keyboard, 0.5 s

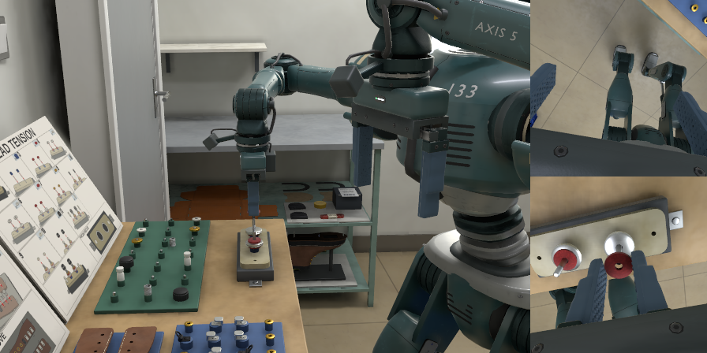R -27 414 1130, 0 100 0, -4 0 100, 25. L 144 217 646, 0 100 0, -44 0 90, 110. Base. Camera 518, 0 30 96, 100 1 0

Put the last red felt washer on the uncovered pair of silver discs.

R> f28 x6
